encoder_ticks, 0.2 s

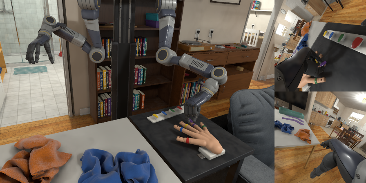R joints 17 -9 76 121 65 -98 -40, 226 -432 232, 36 15 -92, 87 -42 27, 96, tips 15 -12 123, 21 106 124, 4 106 125, -13 107 122, -28 104 102. L joints -1 33 43 56 19 -92 -126, 524 247 40, 25 -3 -97, -8 100 -5, 2, tips 15 -35 124, 16 -60 126, 7 -44 71, -10 -40 63, -21 -39 57. Torso joints 662. Base. Camera 1216 -168 510, -89 19 -41, 18 98 6
2241,1941,2914,3430,2784,936,1590,96,15,-12,123,21,106,124,4,106,125,-13,107,122,-28,104,102,2040,2425,2535,2682,2265,1001,618,2,15,-35,124,16,-60,126,7,-44,71,-10,-40,63,-21,-39,57,662,0,0,2048

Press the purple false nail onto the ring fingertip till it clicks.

2241,1941,2914,3430,2784,936,1590,96,15,-12,123,21,106,124,4,106,125,-13,107,122,-28,104,102,2037,2423,2535,2689,2266,998,621,0,15,-40,124,17,-55,125,7,-44,68,-10,-40,62,-21,-40,55,662,0,0,2048
